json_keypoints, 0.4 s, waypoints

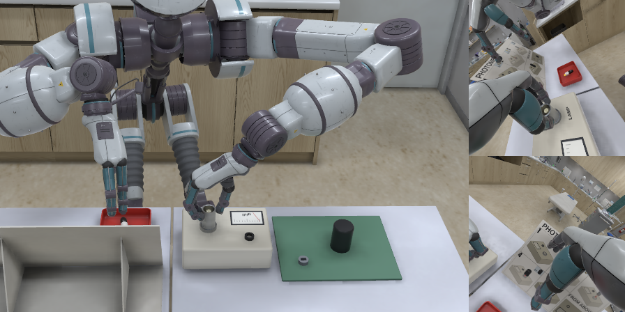R 610 -198 986, 0 0 -100, 100 0 0, 119, tips 21 -14 152, 30 130 154, 6 130 155. L 580 29 863, -1 -1 -100, -4 100 -1, 31, tips 21 -33 153, 30 -84 154, 5 -84 154. Camera 1825 -279 1935, -78 23 -58, 25 97 5
{"right": {"points": [610.0, -197.8, 1106.4, 540.4, -197.7, 986.5, 679.4, -197.7, 986.4], "thumb": [21.3, -13.6, 151.9], "index": [30.0, 129.6, 153.6], "middle": [5.7, 130.3, 154.5]}, "left": {"points": [580.7, 30.3, 982.9, 578.5, 54.0, 862.6, 580.7, 3.2, 863.3], "thumb": [20.8, -32.7, 152.9], "index": [30.2, -84.4, 154.0], "middle": [5.4, -83.6, 154.1]}}

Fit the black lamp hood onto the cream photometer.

{"left": {"points": [588.9, 72.3, 1017.0, 582.4, 111.9, 896.5, 593.8, 29.2, 897.6], "thumb": [21.3, -15.6, 153.0], "index": [30.2, -102.2, 154.1], "middle": [5.3, -100.7, 154.1]}}
